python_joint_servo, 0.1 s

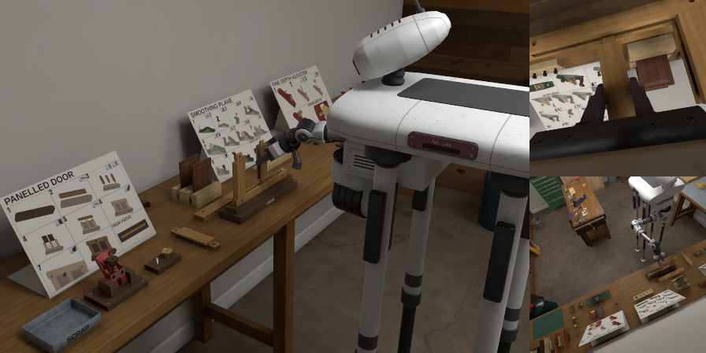R joints 100 95 -91 113 -103 39 -157, 745 -313 167, 77 -1 -64, 1 100 0, 35. Torso joints 664. Base. Camera -300 1233 931, 51 -76 -41, -83 -56 0
arm.servo_j([1.739, 1.658, -1.587, 1.975, -1.804, 0.681, -2.742])
arm.gripper.move(0.035)
torso.move(0.664)
base.move(0.000, 0.000, 0.000)

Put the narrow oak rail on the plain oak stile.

arm.servo_j([1.727, 1.655, -1.591, 1.966, -1.815, 0.678, -2.735])
arm.gripper.move(0.000)
